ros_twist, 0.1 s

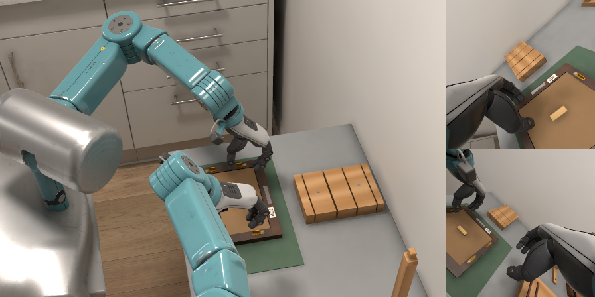R 467 -36 170, 0 5 -100, 100 4 0, 41, tips 15 18 124, 21 75 125, 4 75 125. L 542 183 73, -23 -3 -97, -97 5 23, 42, tips 15 -19 124, 21 -75 125, 4 -75 125. Base. Camera 306 -767 1176, 13 67 -73, 97 -24 -4

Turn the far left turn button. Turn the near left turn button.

right_twist: {linear: {x: 0.048, y: 0.100, z: -0.206}, angular: {x: 0.09, y: 0.01, z: -0.29}}
right_gripper: {position: 0.041}
right_thumb: {thumb_x: 0.000, thumb_y: 0.000, thumb_z: 0.000}
right_index: {index_x: 0.000, index_y: 0.000, index_z: 0.000}
right_middle: {middle_x: 0.000, middle_y: 0.000, middle_z: 0.000}
left_twist: {linear: {x: -0.064, y: 0.139, z: -0.023}, angular: {x: -0.11, y: -0.40, z: 0.09}}
left_gripper: {position: 0.042}
left_thumb: {thumb_x: 0.000, thumb_y: 0.000, thumb_z: 0.000}
left_index: {index_x: 0.000, index_y: 0.000, index_z: 0.000}
left_middle: {middle_x: 0.000, middle_y: 0.000, middle_z: 0.000}
cmd_vel: {linear: {x: 0.000, y: 0.000}, angular: {z: 0.00}}
